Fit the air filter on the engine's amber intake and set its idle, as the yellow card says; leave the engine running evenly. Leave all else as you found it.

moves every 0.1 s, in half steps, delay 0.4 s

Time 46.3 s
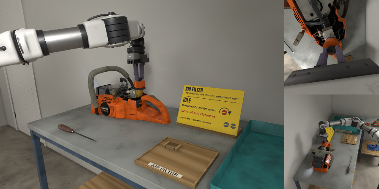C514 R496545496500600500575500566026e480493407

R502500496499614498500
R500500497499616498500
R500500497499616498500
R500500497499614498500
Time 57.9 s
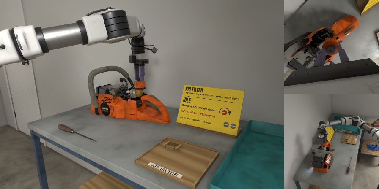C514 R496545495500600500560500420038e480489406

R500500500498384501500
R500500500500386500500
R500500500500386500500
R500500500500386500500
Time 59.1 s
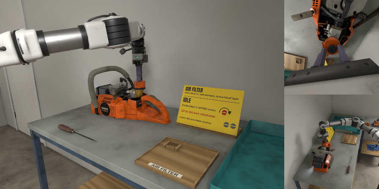C514 R496546495500600500501500600038e481493406

R500500500500394500500
R500500500500432500500
R500500500500474500500
R500500500
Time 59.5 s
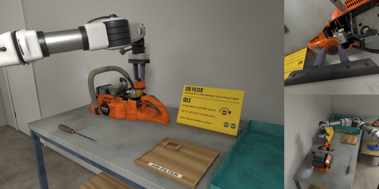C514 R496545495500600500433500575038e481494406

R500500500500500500480
hold
hold
hold
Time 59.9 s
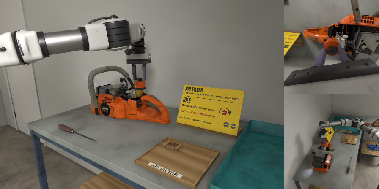C514 R496546495500600500405500532038e481495406

hold
hold
hold
hold
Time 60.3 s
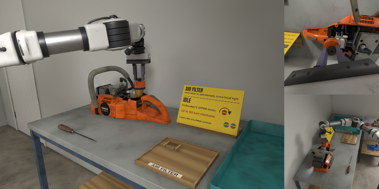C514 R496546495500600500405500532027e481495406

R503500500499546498500
R503500500499594498500
R504500499502614499500
R504500499502616499500
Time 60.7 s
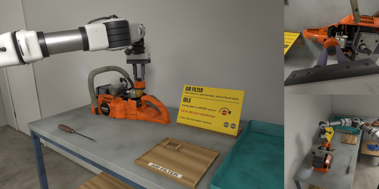C514 R496546495500600500405500532027e481495406

R504500499500616497500
R506500498499618498500e500500503
R506500498499618498500
R505500496500616497500
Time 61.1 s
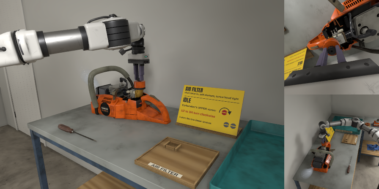C514 R495546496500600500442500581027e481494406

R506500495500616497500
R506500495499618498500
R505500493499618498500
R505500493499616498500
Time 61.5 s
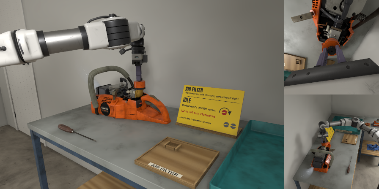C514 R495546496499600500521500598027e481494407

R503500492499616498500
R503500492499618498500
R503500492499618498500
R502500490499616498500
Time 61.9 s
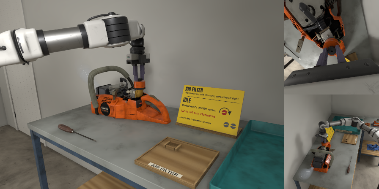C514 R496546496500600500587500550027e480493407

R501500492499616498500
R501500492497616500500
R501500492497616500500
R499500493498618501500
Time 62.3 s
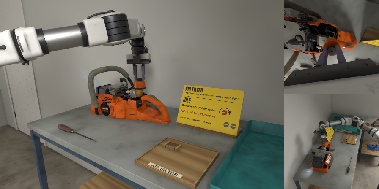C514 R496546496500600501595500469027e480491406

R499500493498618501500
R498500494498616501500
R498500494498616501500
R498500494498616501500
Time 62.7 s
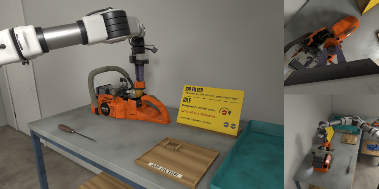C514 R496546496501600501541500409027e480489406

R499500496500616500500
R499500496500616500500
R499500498500616500500e497492500
R499500498500608500500
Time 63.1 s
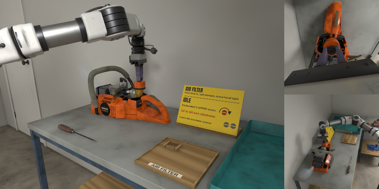C514 R496546496501600500469500405026e479487406

R502500499500570500500
R502500499500528500500
hold
hold
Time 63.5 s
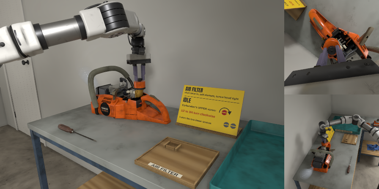C514 R496546496500600500409500458026e479485406

R502500499500498500512
hold
hold
hold
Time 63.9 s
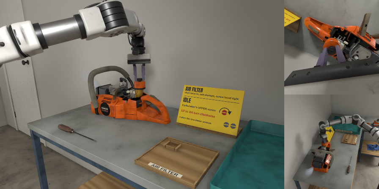C514 R496546496500600500401500489026e479484406

hold
hold
R498500501500494500500
R500500500500458500500
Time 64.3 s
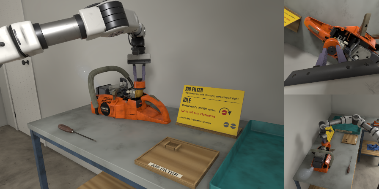C514 R496546495500600500401500488036e479484406

R500500500500416500500
R500500500500396500500
R500500500500392500500
R500500500500392500500
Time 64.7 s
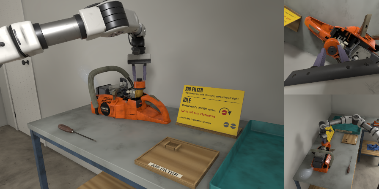C514 R496546495500600500401500484038e479484406

R499500498500392500500
R500500500500392500500
R500500500500392500500
R500500500500394500500
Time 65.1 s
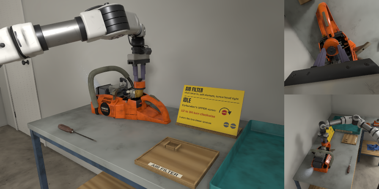C514 R496546495500600500439500421038e479486406

R500500500500394500500
R500500500500392500500
R500502500497398500500
R500502500500436500500
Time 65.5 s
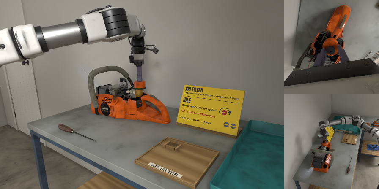C514 R496546495500600500512500401038e480488406

R498500501500476500500
hold
R500498500500500500480
hold
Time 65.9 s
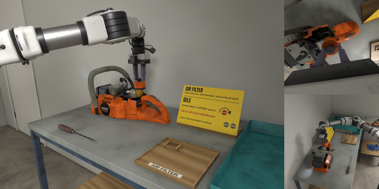C514 R496546495500600499576499435038e480490406

hold
hold
hold
hold
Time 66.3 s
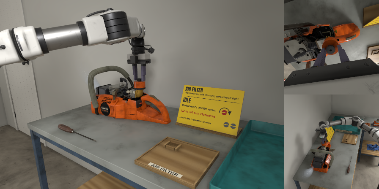C514 R496546495500600500578500438038e480490406

hold
R503500497499500498491
hold
hold
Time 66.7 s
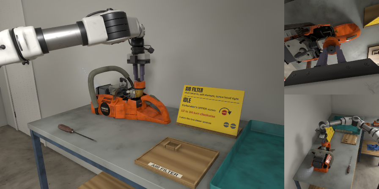C514 R496546496500600500579500438027e480490406

R505500496500548500500
R505500496499594498500
R505500496499614498500
R505500496499616498500
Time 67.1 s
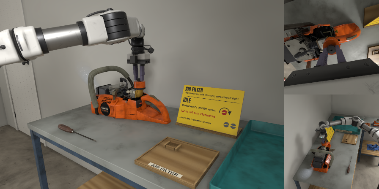C514 R496546496500600500579500438026e480490406

R506500495499616498500
R506500495499616498500e499494496
R506500495499616498500e499494498
R505500493499616498500e499492496
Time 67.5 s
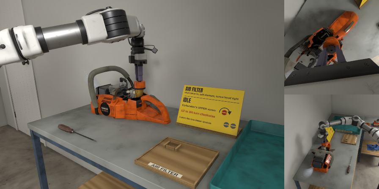C514 R495546496500600500528500404026e480489406

R506500492499616498500
R506500492499610498500
R505500490499574498500
hold
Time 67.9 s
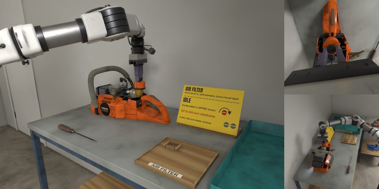C514 R495546496500600500457500410026e479487406

hold
hold
R502500496497504500519
hold
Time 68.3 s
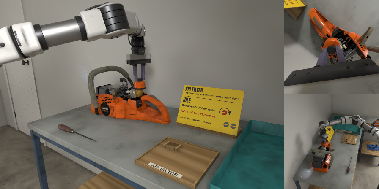C514 R496546496500600501408500460027e479485406

hold
R502500496500502500500
hold
hold
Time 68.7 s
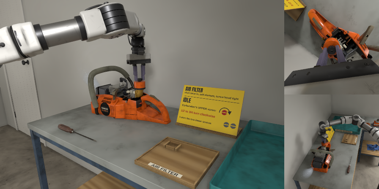C514 R496546496500600500408500461027e479485406

R500488500499498498500
R499468498500496497500
R497458490505478488500
R495466478509452471500
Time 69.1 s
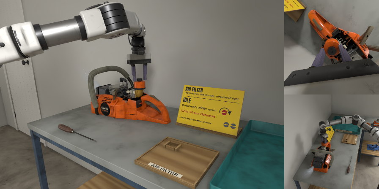C514 R496546495500600500408500462046e479485406

R494476471512432458500
R490486469514424454500
R488492471515422456500e519502402
R485492470515422456500e519518399
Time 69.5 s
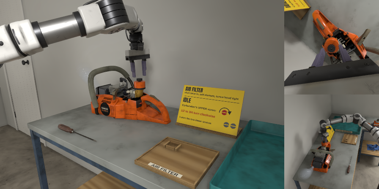C514 R496540494507600503413507451046e479482404

R485490473516424454500
R481488474515424453500
R477488473516424454500
R475488471519424458500
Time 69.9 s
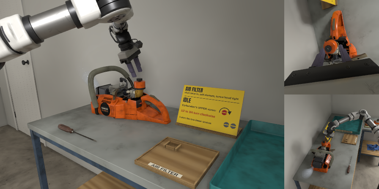C514 R494537488530593521451534420046e482476386

R473486471524424466500
R468484472529426475500e475534379
R469484473528438487500e471518401
R473486478526458499500e473498434
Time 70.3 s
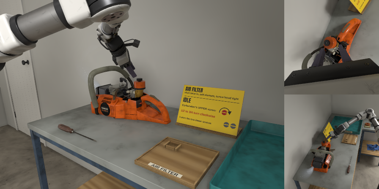C514 R490534483540576551514550414046e482477364

R479488484522470510500e478490459
R483488486520474514500e484510463
R485484486521478519500e495570460
R480478486524482535500e499636459
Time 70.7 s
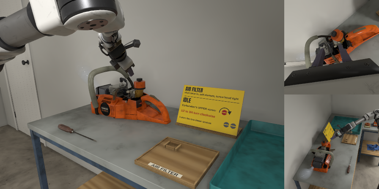C514 R483531476516556581564557449046e478483340

R473476486527482548500e494664465
R471472488528486563500e487650482
R475468490525492579500
R481466493523500588500
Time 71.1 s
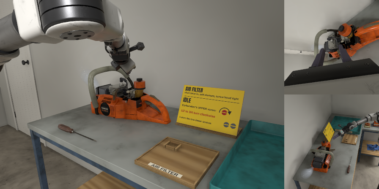C514 R479528473495543590564571470046e474488331

R488470495518506592500
R490478498514512593500
R496486501511518593500
R505496503507526591500
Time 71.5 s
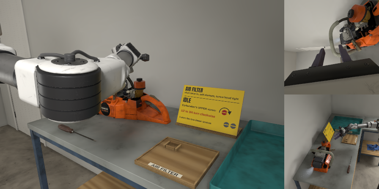C514 R474522470473516595522597490046e472519326

R512508505502532588500
R518518508496536585500
R519528510491540579500
R523540512486542573500
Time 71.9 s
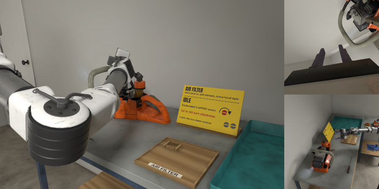C514 R473517470482490598455589501046e466536324

R528550511479546568500
R530558511474548565500e553430552
R530562511470548560500e555432571
R529564512469544553500e550444581
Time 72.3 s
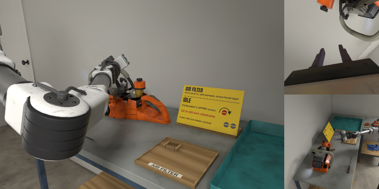C514 R477522472516493598414548517046e466533323

R526564509467542547500e544450586
R521554506470534536500e532462578
R515540505477526528500e522474563
R508522503486514517500
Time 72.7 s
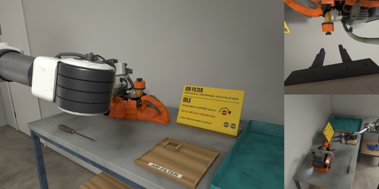C514 R482534474544525586410512542046e476520333

hold
R502502499
hold
hold
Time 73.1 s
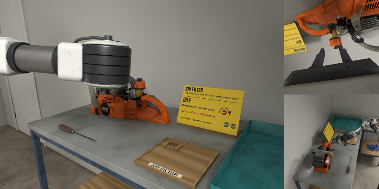C514 R486544476552552568420500560046e483512348

R489512481481496487500
R476526460462488474500
R463536442443480467500e504406523
R457544431429474463500e501386544
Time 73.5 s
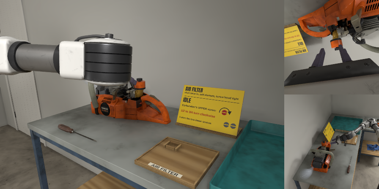C514 R487545476551553567421500561046e484511349

R455548428419470464500e499386561
R456550430414468471500e494400579
R460548434412468477500e495430586
R461544439412470486500e497472589
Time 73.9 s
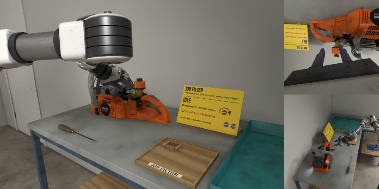C514 R481551467556562555418532547046e484500352

R462542446411470492500
R464542452411472497500
R466538458413474503500
R469534461414478507500
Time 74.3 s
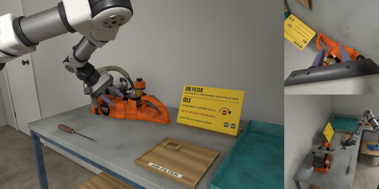C514 R472561452561575526423563497046e484481366

R472530464414480510500e482516602
R474526470420482511500e473514604
R479518478437486509500e477512580
R485512486456490506500
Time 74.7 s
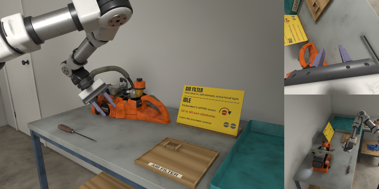C514 R465569442560579489430545446046e482478387

R494506492477496504500
hold
hold
hold
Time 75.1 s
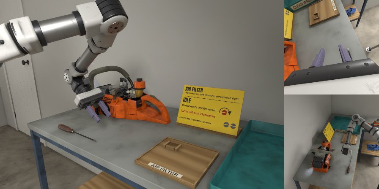C514 R460574437558569457436506423046e478481407

B498502500
B492507500
B483514500
B474522500
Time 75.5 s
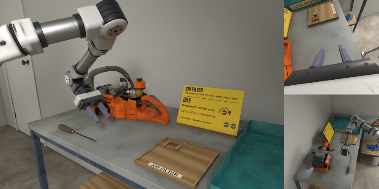C514 R459574436558566453437500423046e477483410

B466529500
B460534500
B456537500
B453539500
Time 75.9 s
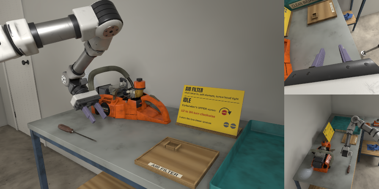C514 R454575437558567453437500423046e473483411

B453540500
B454539500
B458537500
B462532500
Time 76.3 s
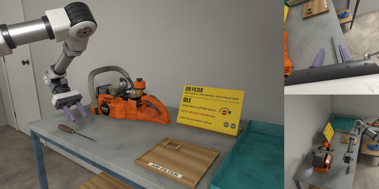C514 R432575441558567453437500423046e452483415

B469527500
R502502499 B477520500
B485513500
hold
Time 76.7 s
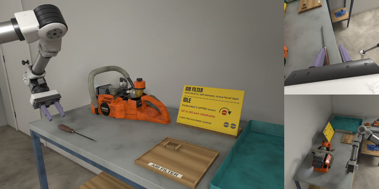C514 R407574446558567453437500423046e427483420

hold
hold
hold
hold
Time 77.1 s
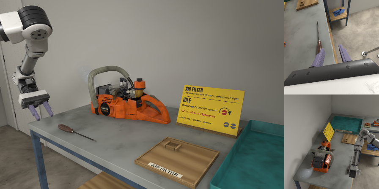C514 R395575449558566453437500423046e413483423

hold
hold
R512508511
R524516525500498500500
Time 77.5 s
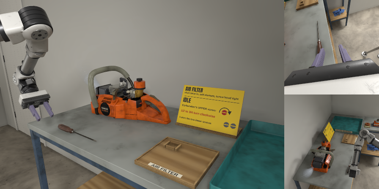C514 R396575448558567453437500423046e413483423

R537528540500496500500
R546536548500494500500
R545548538500494500500e497528518
R538556523
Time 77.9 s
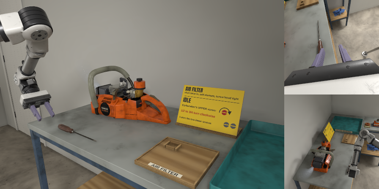C514 R397576450558567453437500423046e413484423

R525550508
R513538500
R503520497
hold
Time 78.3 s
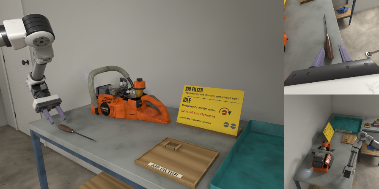C514 R406584458559566455439500421046e413489426

R500500500
R500500500500500500467
hold
hold
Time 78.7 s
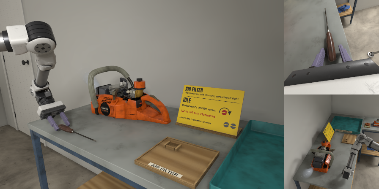C514 R409591458560567455440500420046e413494427

hold
hold
hold
hold
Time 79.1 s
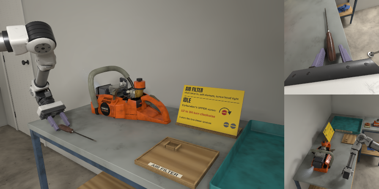C514 R409591458560567455440500420046e413494427

hold
R509480495500492500500
R522464489500482500500
R550466473500460500500
